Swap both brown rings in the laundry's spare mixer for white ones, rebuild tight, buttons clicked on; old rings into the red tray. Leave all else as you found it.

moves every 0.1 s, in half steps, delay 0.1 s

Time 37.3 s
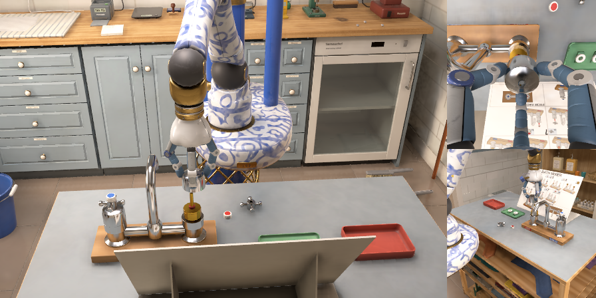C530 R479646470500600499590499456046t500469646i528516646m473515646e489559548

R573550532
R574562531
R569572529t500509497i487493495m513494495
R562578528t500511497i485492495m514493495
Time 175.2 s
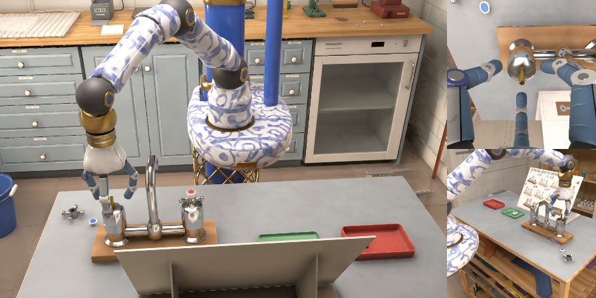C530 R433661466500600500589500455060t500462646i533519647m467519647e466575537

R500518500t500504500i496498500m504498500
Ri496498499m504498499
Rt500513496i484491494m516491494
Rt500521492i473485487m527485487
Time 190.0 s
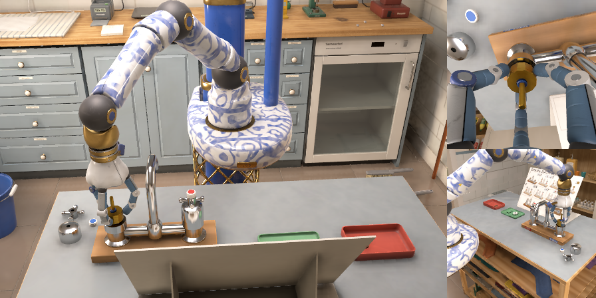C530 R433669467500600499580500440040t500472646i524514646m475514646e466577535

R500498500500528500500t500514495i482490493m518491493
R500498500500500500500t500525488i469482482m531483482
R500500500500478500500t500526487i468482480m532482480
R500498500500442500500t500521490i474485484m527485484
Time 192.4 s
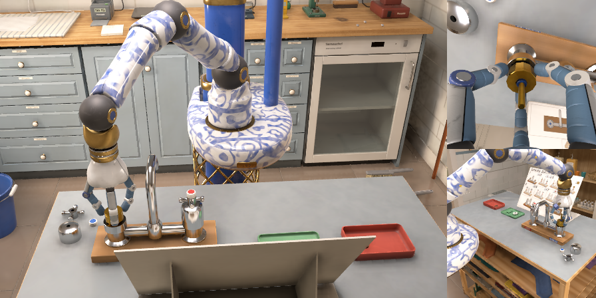C530 R433668467500600500595500468042t500471646i525514646m474514646e464577537

R502500499502602499500t500502500i499499500m502500500
R502500499500566500500i497498499m505499499
R500498500500530500500t500512496i484490493m517491493
Rt500523490i472484484m529484484
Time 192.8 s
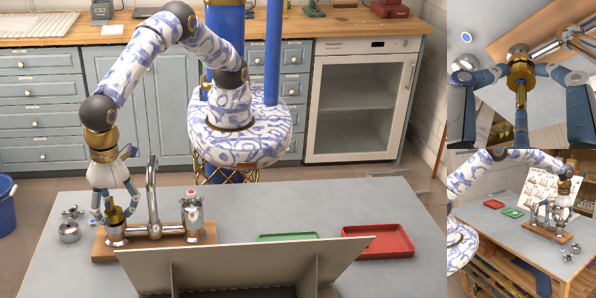C530 R433668466500600500552500414040t500472646i524514646m476514646e468577535

R498500501500502500500t500525488i470483481m531481480
Rt500521490i473485484m527484483
Rt500517492i477488488m523486487
R500498500500492500500t500510496i485492494m515490493
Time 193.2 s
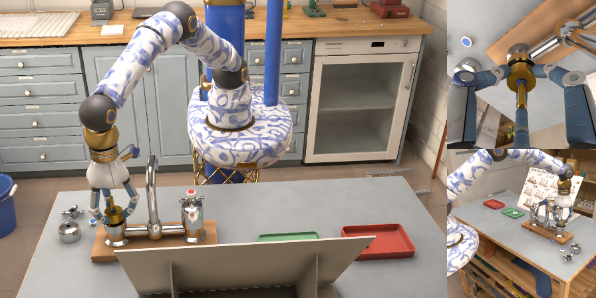C530 R433668466500600500548500412034t500475645i522512645m478513645e468577534

R500498500500460500500t500508497i487493495m513492494
R498498501500426500500t500510496i485492494m515491493
R498500501501410502500t500512495i484491492m517490492
R498500501501406502500t500514494i482490491m519489490
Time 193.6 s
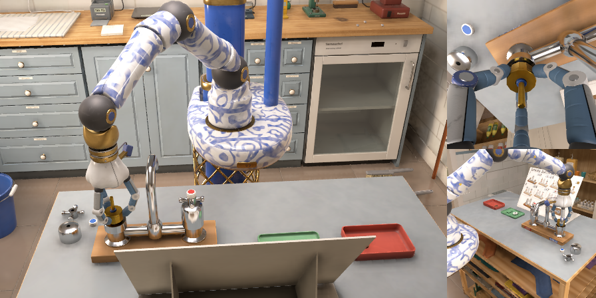C530 R433668466500600500571500430035t500474645i522513645m478513646e467577535

R498498501500408500500t500513495m518489491
R498498501500406500500
R498498501498406501500
R498498501498408501500
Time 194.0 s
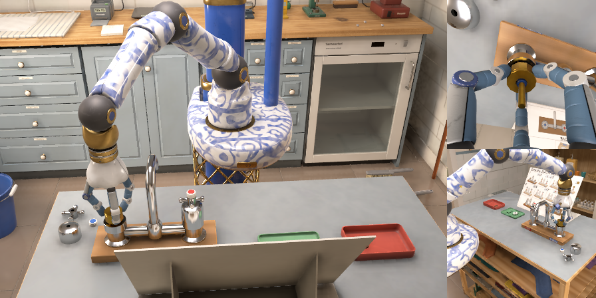C530 R433668466500600500600500494035t500475645i521513645m478513646e463578537

R498498501501408502500t500512495i483490492m518490491
R498498501501408502500
R498498501500406500500i485490493m518491492
R498498501498412501500t500509497i489492495m514493494
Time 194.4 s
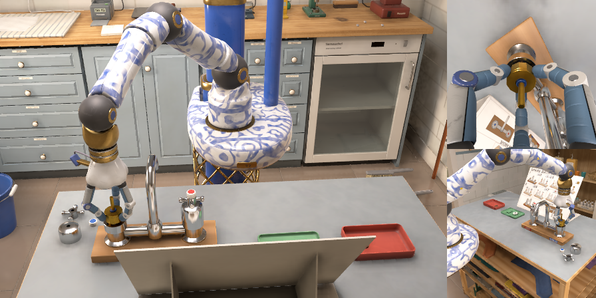C530 R433668466500600500585500553035t500475645i521513645m477513646e459579539

R500498500498448501500t500503499i496497499m505498499
R501500502500490500500t500499500i500501500m499500500
R500500500500538500500t500499500i501501500m499501500
R500500500500576500500t500499500i502501500m499501500
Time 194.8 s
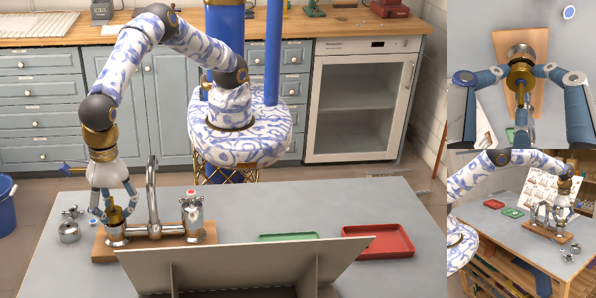C530 R433668466500600500550500587037t500473646i522513646m476513646e456579540

R500500500500592500500
R500500500500594500500i501501500
R500500500499592498500m500499499
R502498499499592498500
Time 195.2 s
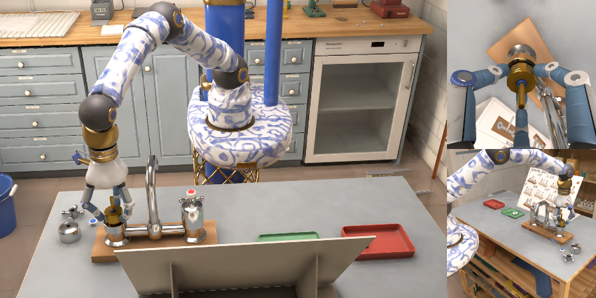C530 R433668466500600500592500540040t500472646i524514646m475515646e460578539

R502498499500592500500
R500500500502594499500
R500500500501594497500t500498500i501500500m499501501
R500500500499592498500
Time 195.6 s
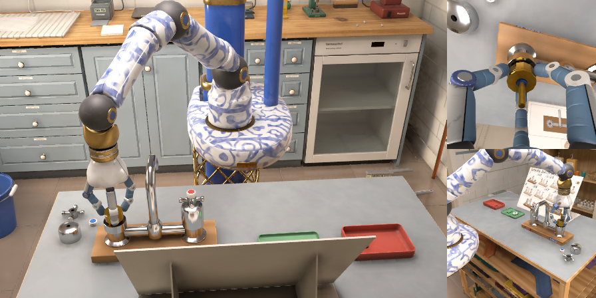C530 R433668467500600500595500470041t500472646i524515646m475514646e464577537

R502498499500592500500t500499500
R502500499500588500500t500502501i500499501m502499501
R500500500500558500500t500502500i498498500m504498499
R500500500500524500500t500513496i484491494m517490493
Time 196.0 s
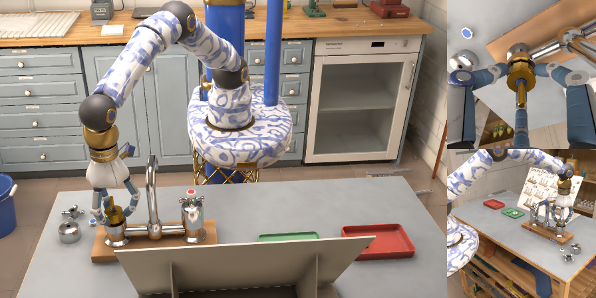C530 R433668466500600500553500415042t500471646i525514646m474515647e468577535

R500500500500498500500t500501500i499500500m502499500
R500500500500478500500t500507498i492496497m509495497
R499498503500448500500t500513495i485491493m517491492
R498500501500422500500t500515493i482489491m520490490
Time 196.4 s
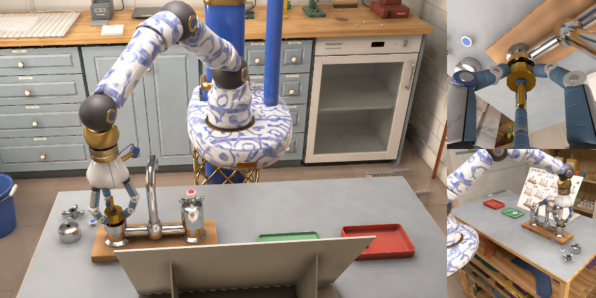C530 R433668466500600500550500414037t500473646i522513646m477513646e468577534

R500500500501410502500t500512495i485490493m517491492
R500498500501408502500t500510496i487491494m515492494
R500498500500408500500i488491494m514493494
R498498501500408500500
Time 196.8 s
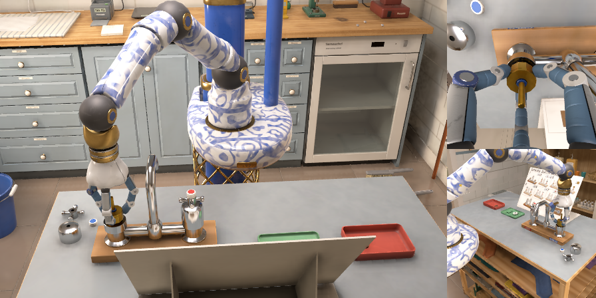C530 R433668466500600500589500454035t500475646i522513645m478512646e465577536

R499498503500408500500i488492495
R499498503498410501500
R499498503498408501500
R499498503501408502500
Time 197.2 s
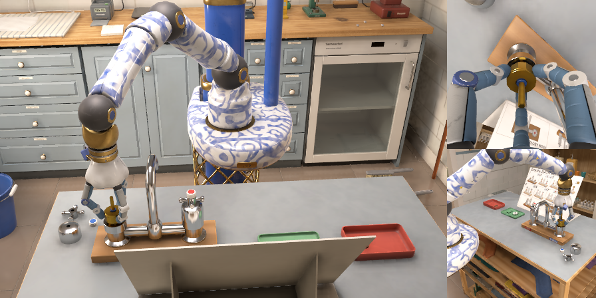C530 R433668466500600500598500522035t500475646i522513646m478513646e460578539

R498498501501410502500
R498498501500416500500t500507497i492494496m511495496
R499498503500448500500t500502499i497498499m504498499
R499500503500490500500t500499500i501500500m499500500
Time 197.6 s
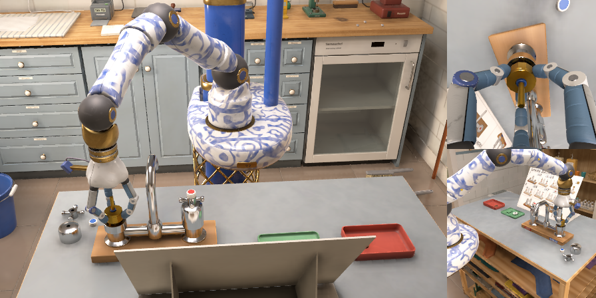C530 R433668466500600500561500579035t500474646i521513646m477512646e457579540

R500500500500538500500t500499500i501501500m499501500
R500500500500574500500t500499500i502501500m499502500
R500500500500590500500t500499500m499501500
R500498500500592500500t500499500i501501500
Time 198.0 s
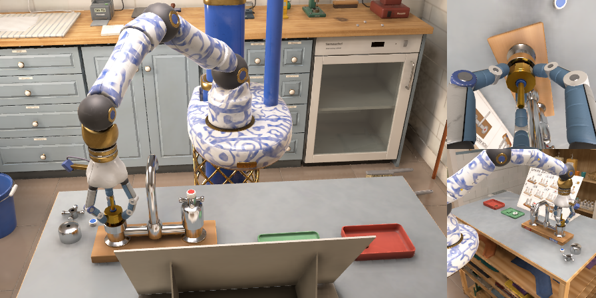C530 R433668467500600500572500570040t500472646i523514646m475514646e458579540

R500498500500592500500
R502500499500592500500
R502500499499592498500
R500500500499590498500i501500500
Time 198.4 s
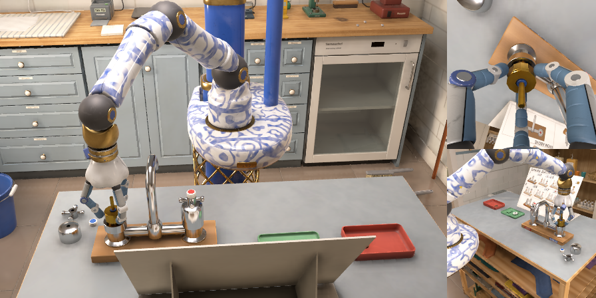C530 R433668467500600500600500506042t500471646i524514646m474515646e462578538

R500500500500590500500t500499500i502501500m499500500
R502500499500590500500
R502498499500590500500t500499500m499501500
R500498500501584497500t500502501i499499501m503499500
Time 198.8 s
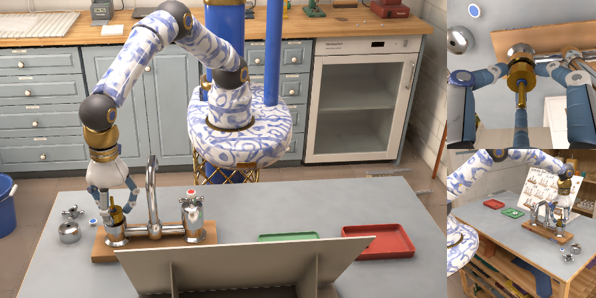C530 R433668466500600500580500440043t500470646i525515646m474514646e466577536

R500500500501558497500t500504501i497498501m504499500
R500502500500526500500t500503500
Rt500508498i491495497m510495497
Rt500511496i488493495m513492495
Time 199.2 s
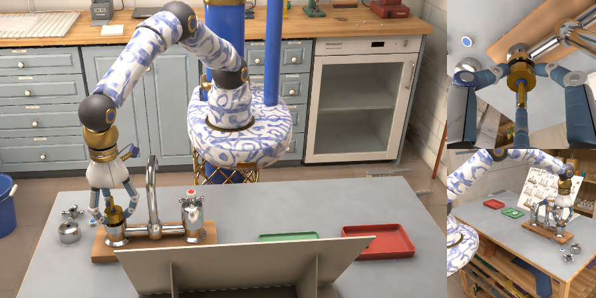C530 R433668466500600500547500412039t500473647i524514647m476514647e468577534

R500498500500500500500t500507498i493496497m508495497
Rt500504498i495497498m505496498
R500498500500494500500t500502499i498499499m503498499
R500498500500460500500
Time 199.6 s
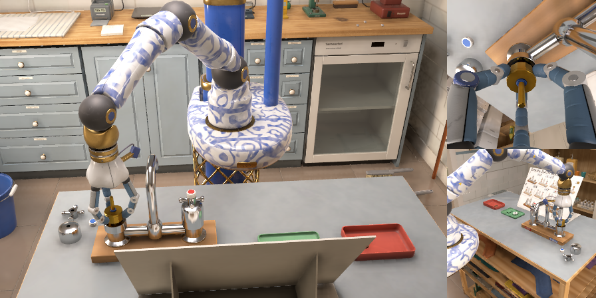C530 R433668466500600500547500412036t500474647i522513646m477513646e468577534

R499498503500424500500
R499498503500408500500i497497499
R500498500501406502500t500504499i496496499m506497498
R500500500499406503500t500505498i495495498m508496497
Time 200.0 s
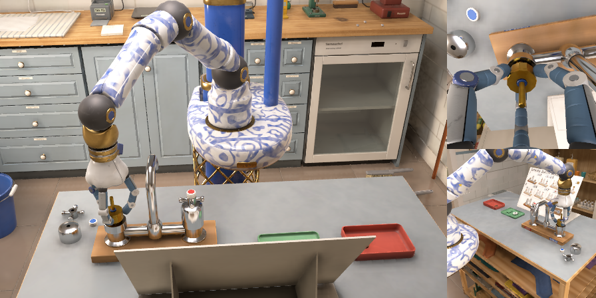C530 R433668466500600500587500450037t500474646i522514646m476513647e465577536

R500500500498406501500
R498498501500408500500m507497497
R498498501501408502500t500504499i496496498m507498498
R501498502501408502500m508497497
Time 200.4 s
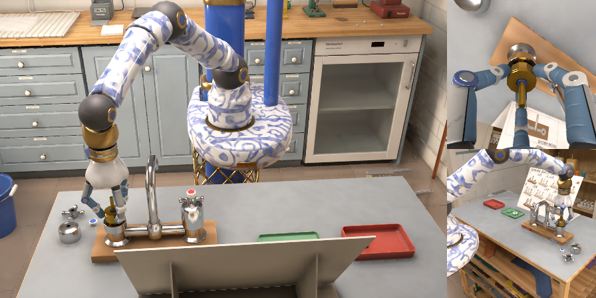C530 R433668466500600500598500520036t500474646i522514646m477513646e462578538

R501498502500406500500t500505499i495495498
R498500501500406500500
R498498501500414500500t500504499i496497499m506498498
R499498503500446500500t500501500i499499500m502499500
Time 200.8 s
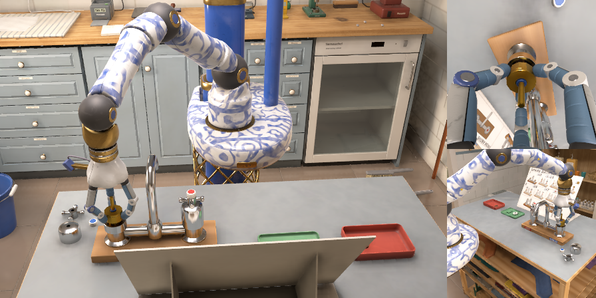C530 R433668466500600500562500579036t500474647i522513646m477513646e458579540

R499500503500490500500t500499500i501500500m499500500
R499500503500538500500t500498500i502500500m499501500
R500500500500574500500t500498500i502501500m499501500
R500498500500590500500t500498500i503502500m498501500
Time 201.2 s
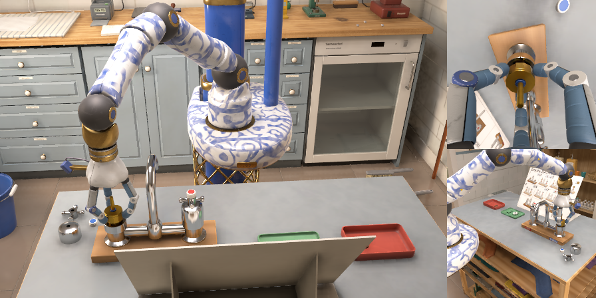C530 R433668467500600500566500575040t500472647i523513646m475514647e457579540

R502498499499592498500t500498500
R500500500499592498500
R500500500500590500500
R502500499500590500500m500501500
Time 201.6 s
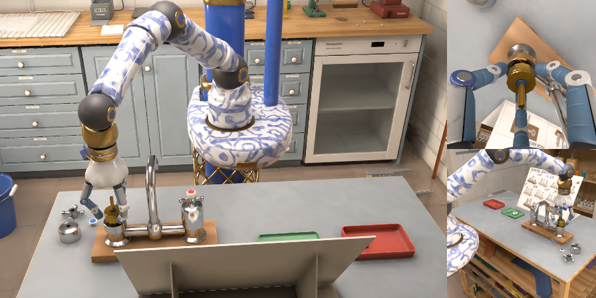C530 R433668467500600500599500515045t500469647i526515646m473514647e461578538

R502500499500592500500
R500500500499592498500i501500500
R500500500499590498500
R500500500502590499500
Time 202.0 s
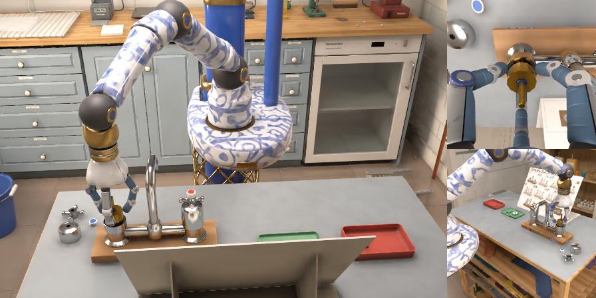C530 R433668467500600499585500448045t500469647i526515646m474515647e465577537

R502500499502586499500t500504500i498499500m503498500
R502500499500558500500t500505499i496498499m505497499
R500498500500524500500t500514495i483491494m517490493
R500498500500498500500t500501500i497499500m502499500
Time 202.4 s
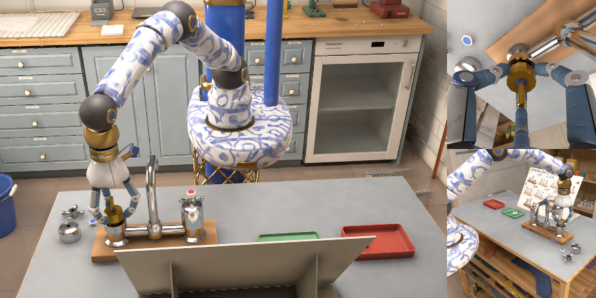C530 R433668467500600500548500412039t500473647i524514646m476514647e468577534

R500500500500478500500t500504499i497499499m505497498
R498498501500442500500t500507498i494496498m509495497
R498500501500408500500
R500500500500394500500t500506498i495495498m509496497
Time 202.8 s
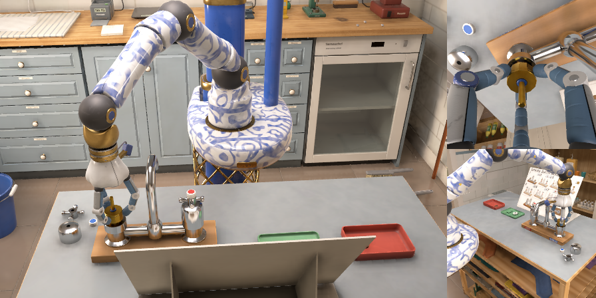C530 R433668466500600500573500431036t500474646i522514646m477513647e467577535

R500498500500392500500t500505498i495496498m508496497
R500498500499392503500i496496498m507497497
R501500502499392503500t500504498i496497498
R499498503500392500500t500504499i497497499m505497498
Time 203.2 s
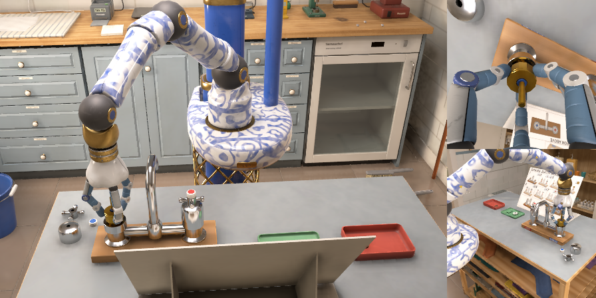C530 R433668466500600500600500497036t500474646i523513646m477513646e462577537

R498498501500392500500i496497499m507497498
R498498501501394502500t500508497i493495497m511495496
R501500502501400502500t500506498i494496498m509496497
R499500503500440500500t500502499i498499499m503499499
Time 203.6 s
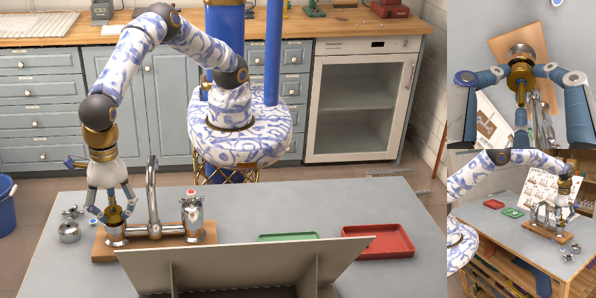C530 R433668466500600500563500577036t500474646i522513646m477513646e458579540

R499498503499488498500t500499500i501500500m499500500
R500500500500544500500t500499500i502501500m499501500
R500500500500590500500t500498500i502501500m498502500
R500498500500608500500t500497500i503502500m498501500
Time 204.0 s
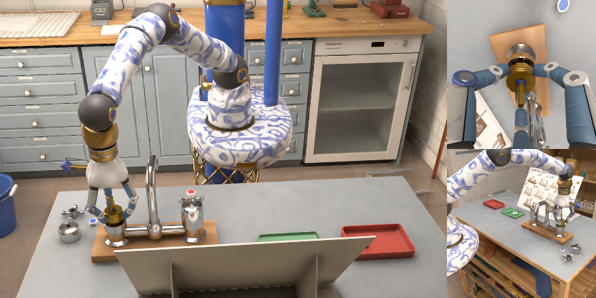C530 R433668466500600500568500573039t500472647i523514646m475514647e457579540

R500498500499610498500
R502500499499608498500t500499500i501501500
R500500500500608500500t500499500m500501500
R500500500500610500500i501500501m500501500
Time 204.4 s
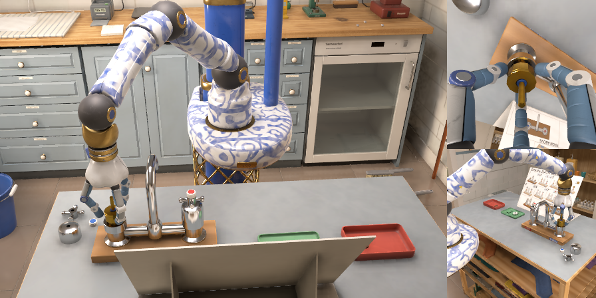C530 R433668467500600500600500498044t500470647i525515646m473514647e462578538

R502500499499608498500
R502500499501608497500
R500500500502602499500t500503500i498499500m503499500
R500500500500566500500t500504499i495497499m505497499
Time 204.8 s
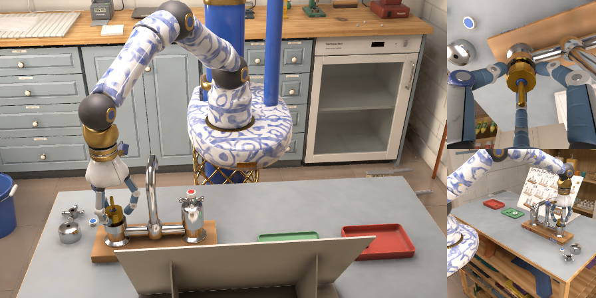C530 R433668467500600500566500425045t500469647i527515647m473515647e466577536

R500498500500528500500t500514495i482490492m518490492
R500498500500498500500t500501500i499499500m501499500
R500500500500476500500t500509497i489494495m512493495
R501498502500442500500t500515494i481489490m520489490
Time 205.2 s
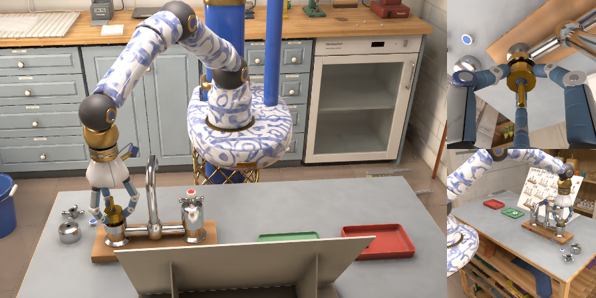C530 R433668466500600500553500415037t500473646i523513646m477513646e468577535

R498500501500410500500t500517493i479488489m522488489
R498498501501394502500t500515494i482489491m521489490
R500498500499394503500t500513495i483489492m519490491
R500498500500394500500t500512495i484489492m518490491
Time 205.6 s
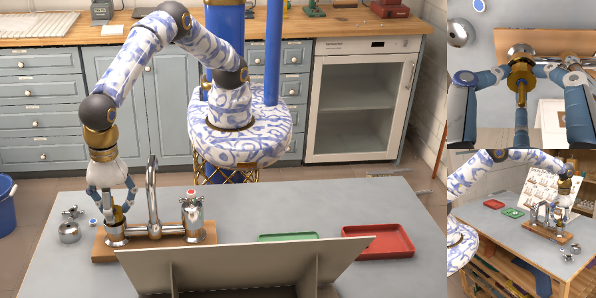C530 R433668466500600500591500458035t500475645i521513645m478513646e465577536

R498498501500394500500i484490493m517491492
R498498501500392500500t500512495i485491493
R499498503501392502500t500511496
R499498503499392503500m516492493
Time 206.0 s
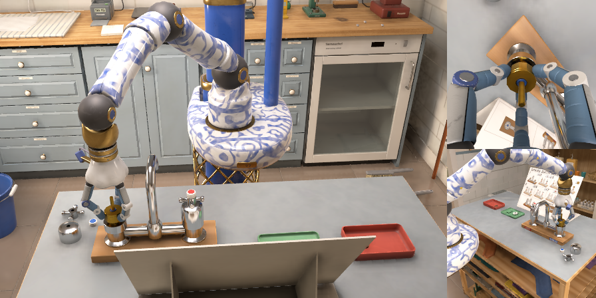C530 R433668466500600500588500547035t500475646i522513645m478513646e460578539

R499498503498400501500t500508497i489493495m512494495
R498498501500440500500t500503499i496498499m504498499
R498498501500490500500t500500499i501500500m500501500
R501500502500546500500t500499500i502501500m500501500
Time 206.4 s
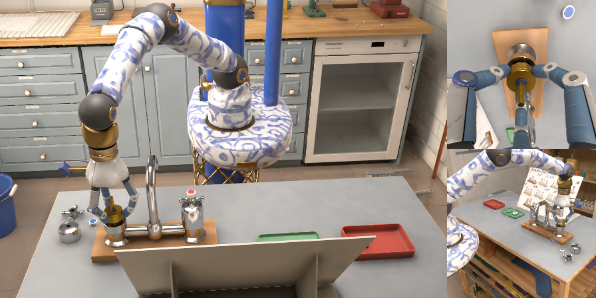C530 R433668466500600500549500587036t500474646i522513646m476513646e456579540

R501500502500588500500t500498500i502501500m499501500
R500500500499606498500
R500500500499610498500i501501500
R500500500502608499500
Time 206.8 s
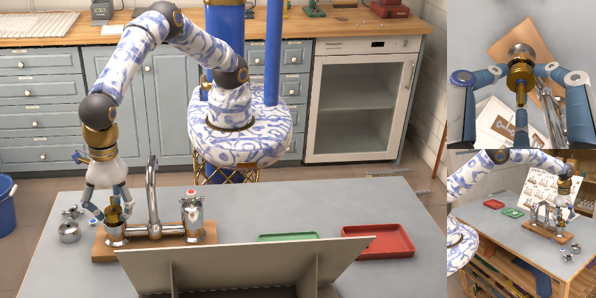C530 R433668467500600499592500539041t500472646i524514646m475515646e459578539

R502498499502608499500m500500499
R502498499499610498500m500499499
R500500500499608498500i501500500m499500500
R500500500500608500500t500499500
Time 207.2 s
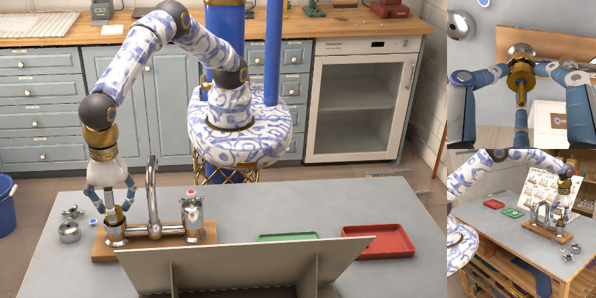C530 R433668467500600500591500458041t500472646i524515646m475514646e464577537

R502500499500602500500t500501501i499499501m501500501
R500500500500568500500t500502500i498498500m503499500
R500500500502530499500t500513496i485491494m516491494
R500500500t500501500i499499500m501499500
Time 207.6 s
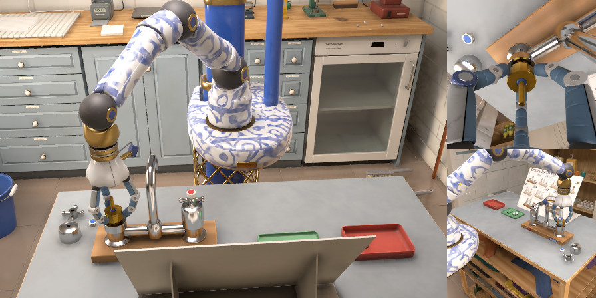C530 R433668467500600500550500413039t500473646i524514646m476514646e468576535

Rt500507498i491495497m509495497
Rt500513495i483491493m516491493
Rt500515494i481490491m519490491
R500500500498494501500t500511496i486492494m514492494
R500498500498462501500t500509497i488494495m512493495
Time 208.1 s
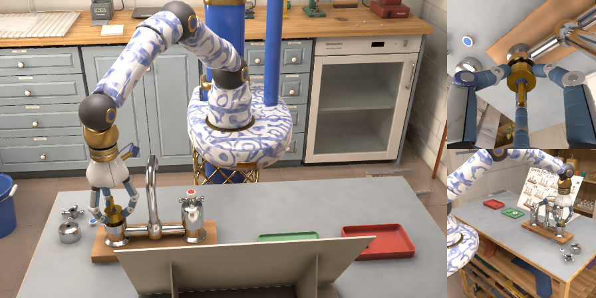C530 R433668467500600500548500412035t500475646i522512646m477513646e468577534

R500498500500426500500t500507498i490494496m510494496
R498500501500408500500i491495496m510495496
R498500501500406500500t500506498i492495497m509496497
R500498500501408502500i493496497m508497497
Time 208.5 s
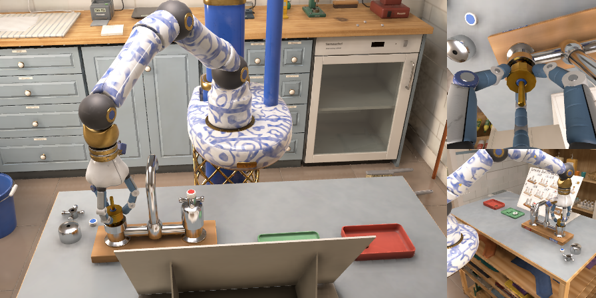C530 R433668467500600500583500444036t500474646i522513646m477513646e466577536

R500498500501408502500t500505498i494496497
R500500500500406500500t500504498m507497497
R498500501500408500500i494496498
R500498500498408501500t500506498i493495497m509496497
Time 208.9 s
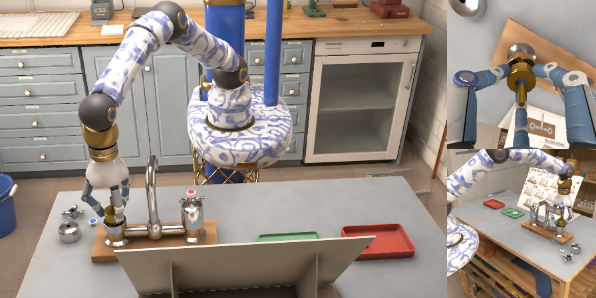C530 R433668466500600500599500512036t500474646i522513646m477513646e462578538

R500498500498408501500t500509497i489492495m514494495
R499500503500408500500t500512495i486491493m516492493
R499498503501414502500t500509497i489493496m512494496
R498498501500446500500t500503499i497498499m504498499
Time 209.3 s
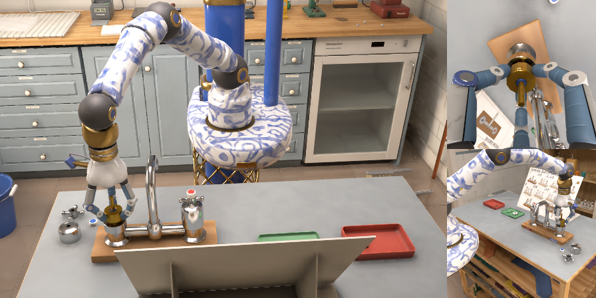C530 R433668466500600500574500567036t500474646i522512646m477513646e457579540

R501498502500490500500t500499500i501501500m499501500
R501500502500540500500t500498500i502501500m499501500
R500500500500576500500t500498500i502502500m498501500
R500498500500590500500i502502500m498501500
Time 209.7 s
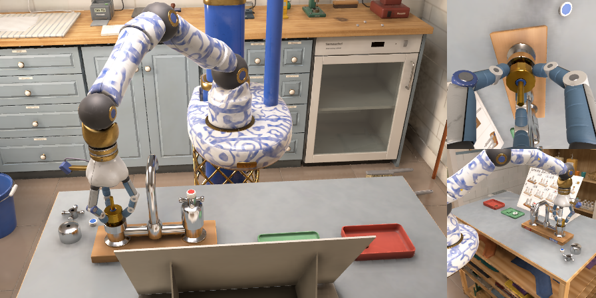C530 R433668467500600500560500580039t500472646i523513646m476514646e457579540

R500498500499594498500t500499500
R500500500499592498500
R500500500500592500500t500499500i501500500
R502500499500594500500t500499500
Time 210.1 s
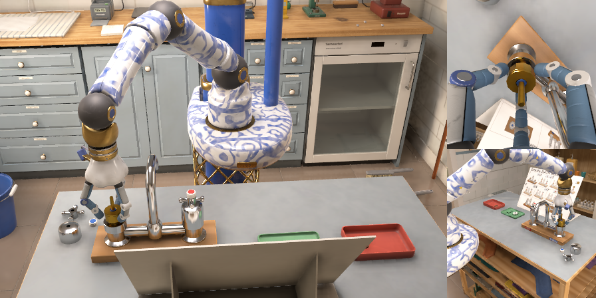C530 R432668467500600500597500523043t500471646i525515646m474515646e461578539

R502500499499592498500t500499500i502500501
R500500500501592497500t500499500i501501501m500501500
R500500500502592499500
R502500499500594500500
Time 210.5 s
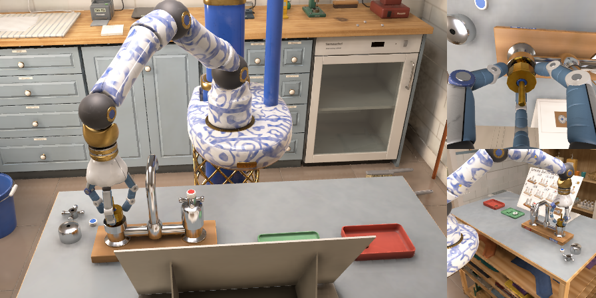C530 R433668467500600499592500462044t500470646i526515646m474515646e465577536

R502498499500588500500t500502500i497498500m502499500
R500500500499558498500t500503499i496497498m504498499
R500500500500524500500t500513496i483490493m516490494
R498500501500498500500t500503500i498499500m502498500
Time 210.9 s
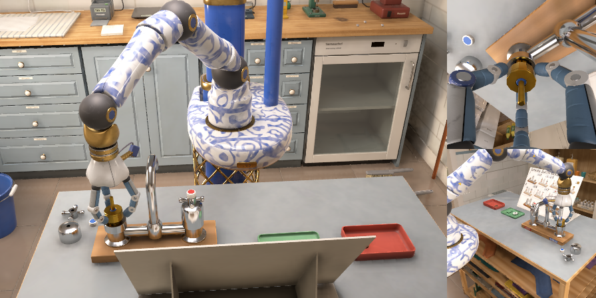C530 R433668466500600500546500411041t500471646i524514646m475515646e468577535

R498498501500478500500t500508497i488493495m512493495
R498498501500448500500t500518492i477486487m523487487
R500500500500422500500t500521490i473483483m528485483
R500498500501410502500t500518492i476485486m524487487
